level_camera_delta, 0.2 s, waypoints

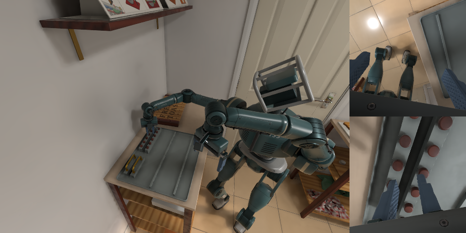R -182 774 833, -1 100 0, 97 1 23, 29. L 121 495 389, 0 100 0, -61 0 79, 110. Base. Camera 854, -1 60 80, 100 1 0

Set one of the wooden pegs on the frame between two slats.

R485499473500465500500 L500500500 B500500500
